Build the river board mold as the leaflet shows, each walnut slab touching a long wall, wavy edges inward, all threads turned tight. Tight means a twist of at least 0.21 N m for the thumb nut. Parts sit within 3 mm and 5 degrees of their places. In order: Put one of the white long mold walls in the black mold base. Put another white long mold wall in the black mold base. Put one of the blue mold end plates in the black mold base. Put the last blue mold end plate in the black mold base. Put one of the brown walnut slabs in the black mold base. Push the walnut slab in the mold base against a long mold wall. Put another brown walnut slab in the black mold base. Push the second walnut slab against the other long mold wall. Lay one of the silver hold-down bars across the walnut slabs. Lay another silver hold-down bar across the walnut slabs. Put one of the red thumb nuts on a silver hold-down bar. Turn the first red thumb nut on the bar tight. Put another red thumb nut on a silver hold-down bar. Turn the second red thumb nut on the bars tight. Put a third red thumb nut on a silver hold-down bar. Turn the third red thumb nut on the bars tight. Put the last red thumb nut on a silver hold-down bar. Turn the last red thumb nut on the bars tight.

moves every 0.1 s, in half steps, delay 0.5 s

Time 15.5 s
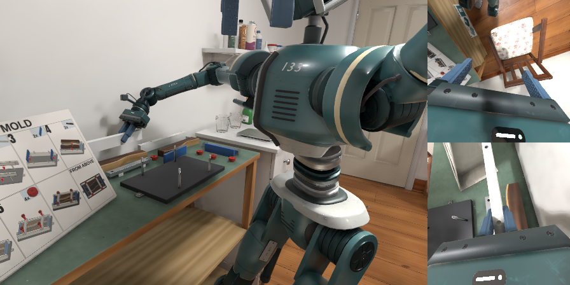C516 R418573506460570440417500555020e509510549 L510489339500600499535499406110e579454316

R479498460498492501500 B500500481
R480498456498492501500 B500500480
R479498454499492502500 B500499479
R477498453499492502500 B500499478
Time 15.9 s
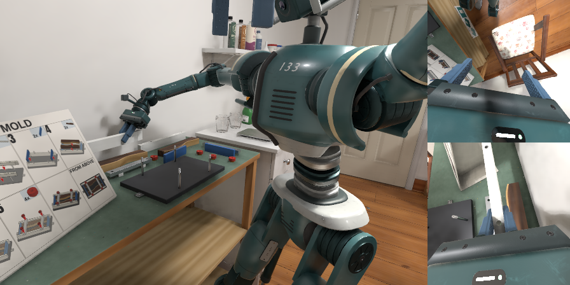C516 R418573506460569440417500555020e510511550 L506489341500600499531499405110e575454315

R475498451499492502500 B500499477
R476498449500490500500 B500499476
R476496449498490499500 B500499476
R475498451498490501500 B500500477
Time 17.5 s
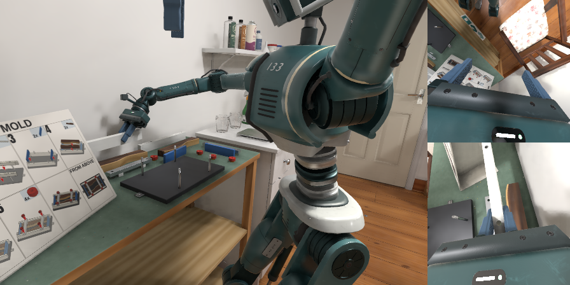C516 R418573506461570440417500555020e511518551 L485489362500600499504499400110e544454318

R487498475 B500499488
R490498478498496501500 B500500490
R491498483 B500500492
R494498486499498502500 B500500494
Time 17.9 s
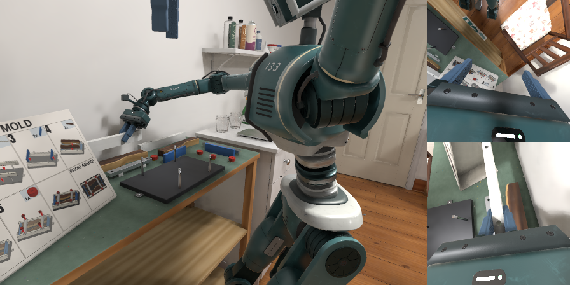C516 R418573507460569440417500555020e512519550 L481489367500600499499499400110e538454320

R496498493499498502500 B500500495
R497498495
hold
hold
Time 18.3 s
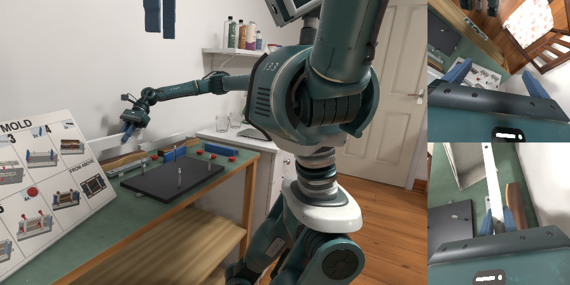C516 R418573507460570440417500556020e512520550 L479489370500600499495499400110e534454321

hold
hold
R492490512
R489478524500498500500
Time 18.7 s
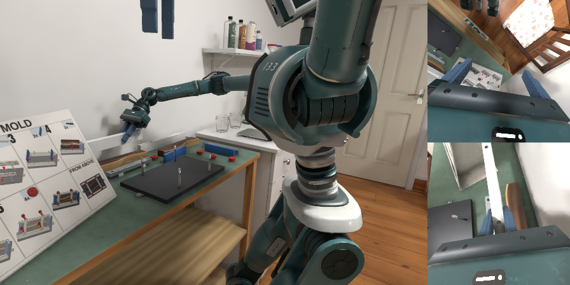C516 R418573507460570440417500556020e512520549 L478489372500600499494499400110e533454322

R513464533500496500500
R547460537
R585466524498498501500
R610482502498496501500
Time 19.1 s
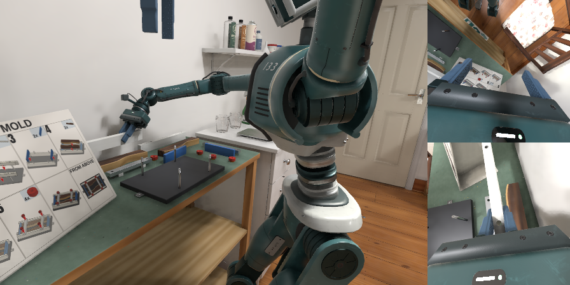C516 R417572507460570440417500555020e512520549 L478489371500600499494499400110e533454322

R621492489
R622496483498498499500
R623498481
R623500481498498499500
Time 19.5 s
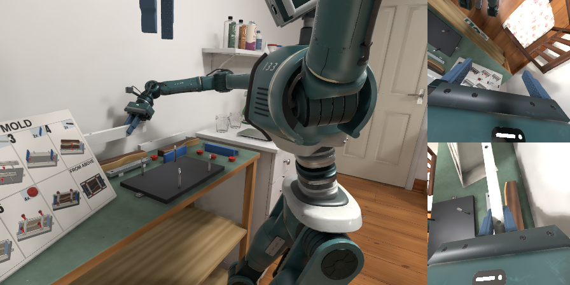C516 R427565514461570440416500554020e521517555 L478489372500600499494499400110e533454322

R619504482
R614510483498498499500
R597530484
R575550487498498499500e552492495
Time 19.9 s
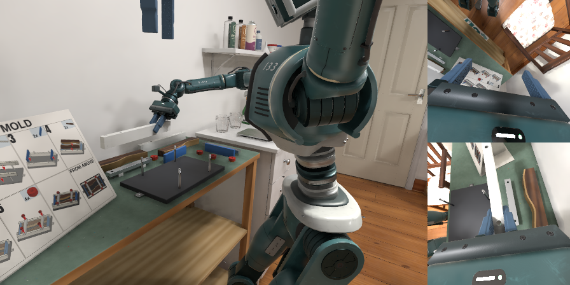C516 R450564512462570439415499553020e539515562 L478489371500600499494499400110e533454322

R549566492e521502498
R526570497e496506501
R513568500
R504564499
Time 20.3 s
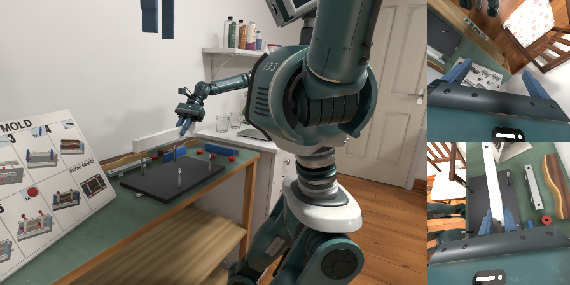C516 R477568508462570439415499552020e567509563 L479489371500600499494499400110e533454322

R501552498
R500540500
R502522501
R502506501
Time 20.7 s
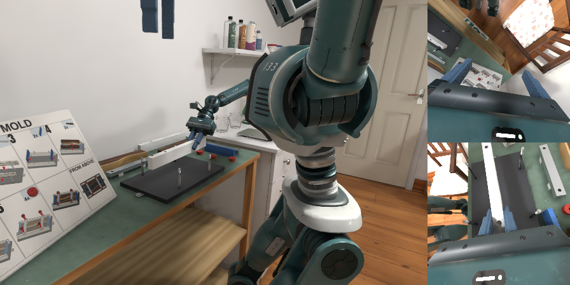C516 R485583507463570438414500551020e567510563 L478489371500600499494499400110e533454322

hold
hold
hold
hold
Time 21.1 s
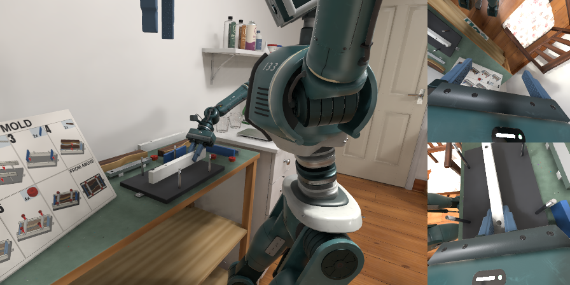C516 R485592507463570439414500551020e563512564 L478489371500600499494499400110e533454322

hold
R499496498
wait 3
R501506498
R501512498
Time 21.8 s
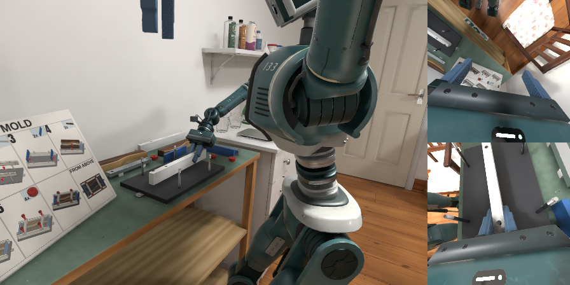C516 R485592507463570439414500551020e563512564 L478489371500600499494499400110e533454322

R500514500
R500512500
R502508501
hold
hold
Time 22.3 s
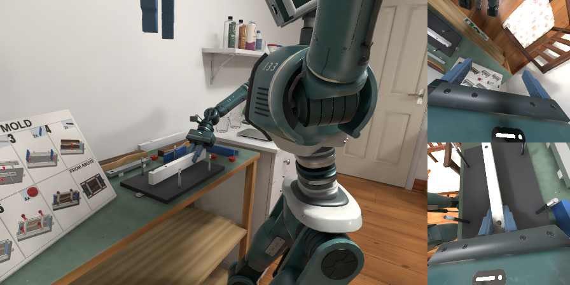C516 R485592507463570439414500551020e562512564 L478489371500600499494499400110e533454322

hold
R499500502
hold
R500500500
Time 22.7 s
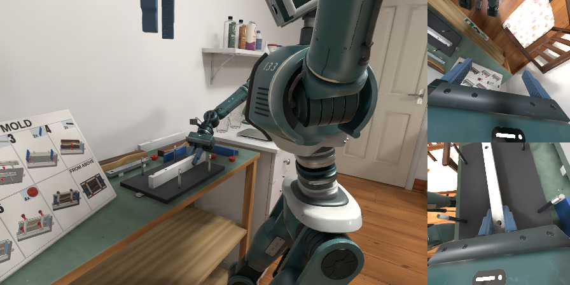C516 R484595507463570439414500551020e561513564 L479489371500600499494499400110e533454322

hold
R500500500
hold
hold
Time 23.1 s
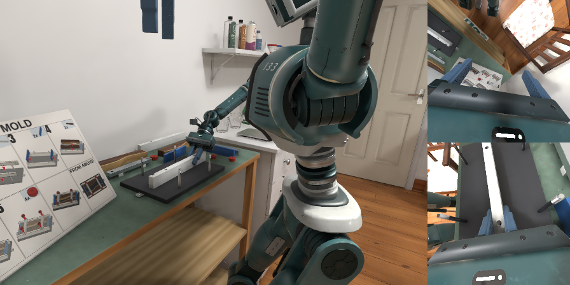C516 R484595507463570438414500551020e561513564 L479489371500600499494499400110e533454322

hold
hold
R500500500500500500514
hold
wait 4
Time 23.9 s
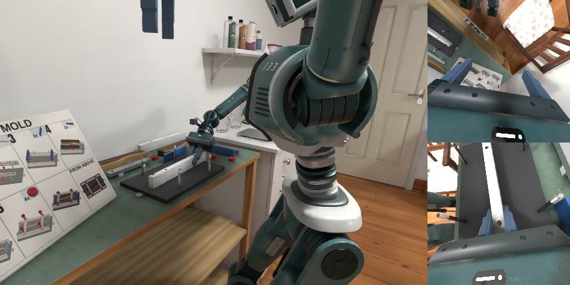C516 R484595507463570439414500551022e561513564 L479489371500600499494499400110e533454322

hold
hold
hold
R500502500
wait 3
R502486501
R501470496
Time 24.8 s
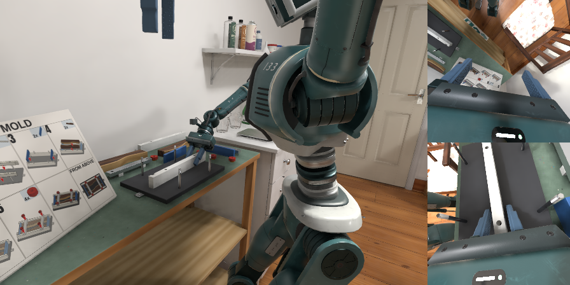C516 R484595507463570439414500551034e561513564 L478489371500600499494499400110e533454322

R497448491503498497500
R492436485511498493500
R485450473521498486500
R476472461531500480500
R471482458536500480500
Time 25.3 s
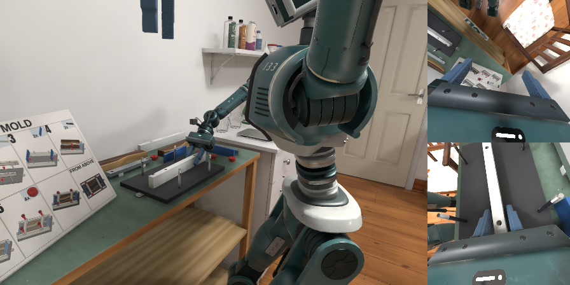C516 R485593507463570438414500551034e563512564 L478489371500600499494499400110e533454322

R467488450541500475500
R462492440551502470500
R460500440553502470500
R464512447548502473500e333508424
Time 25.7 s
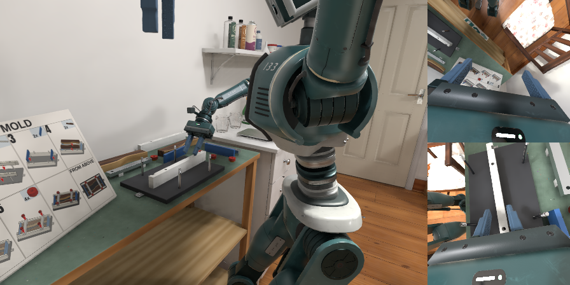C516 R483582502470579447413501550034e558512564 L479489371500600499494499400110e533454322

R475522459536500478500e379502431
R488528478520500489500
R498526493
R502514501
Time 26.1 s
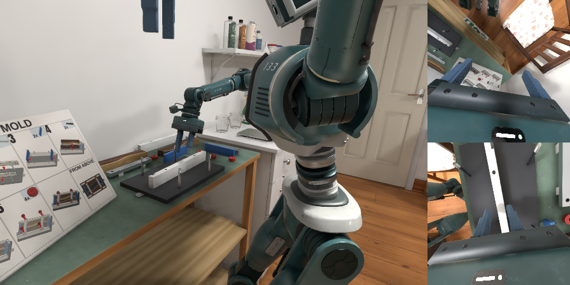C516 R476579492485595473414501550034e535517561 L479489372500600499494499400110e533454322

hold
hold
hold
hold
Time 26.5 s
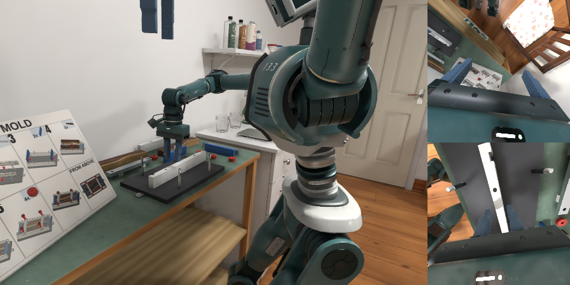C516 R470584483500600500414500551034e509519547 L478489371500600499494499400110e533454322

R509504513
R515510526
R515524526
R510540516
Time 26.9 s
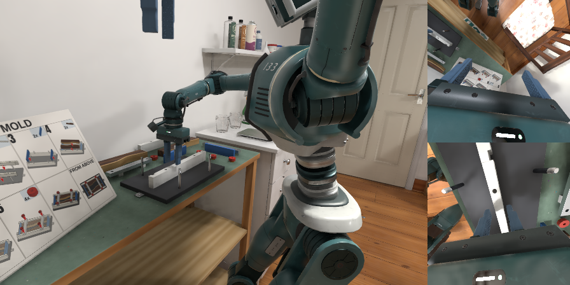C516 R470585483500600500414500551034e509519546 L478489371500600499494499400110e533454322

R502544507
R499536502501502498500
R501520498
hold
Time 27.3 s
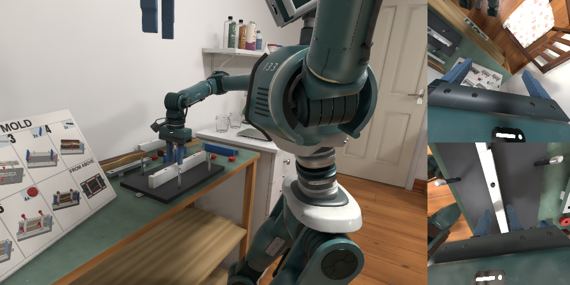C516 R473588487500600500414500551034e512520549 L479489371500600499494499400110e533454322

hold
hold
R499500502499500502466
hold
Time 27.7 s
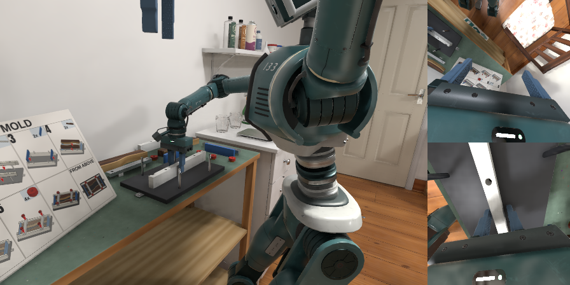C516 R473595488501600500414501552034e513523549 L478489371500600499494499400110e533454322

hold
hold
hold
hold
hold
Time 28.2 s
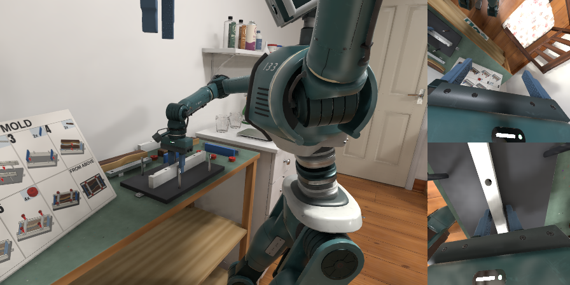C516 R473596488500600500415500552023e513523549 L479489371500600499494499400110e533454322

hold
R501482498
R503460497
R510432488
R520410475
R534402458501502498500e480458490
R545414443501504498500
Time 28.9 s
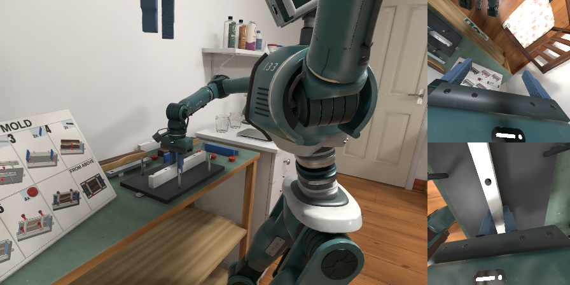C516 R473596488500600500415500552020e513523549 L478489371500600499494499400110e533454322

R554458433501504498500
R557506432501504498500
R544526446
R527524466500502500500
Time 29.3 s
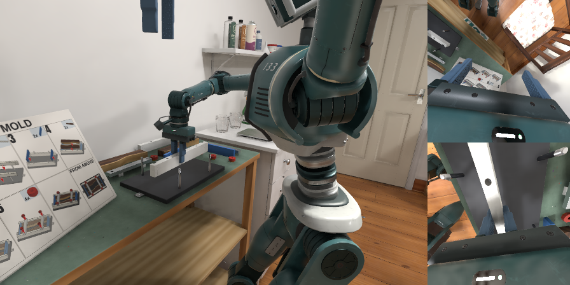C516 R475582485499600499415500552020e513519550 L478489372500600499494499400110e533454322

R513514485
hold
hold
hold
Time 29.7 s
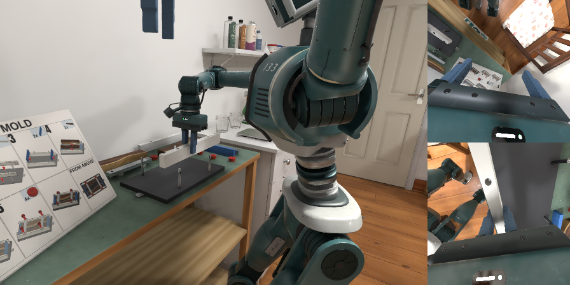C516 R487572472500600500416500555020e505515544 L479489371500600499494499400110e533454322

hold
hold
hold
R495500509
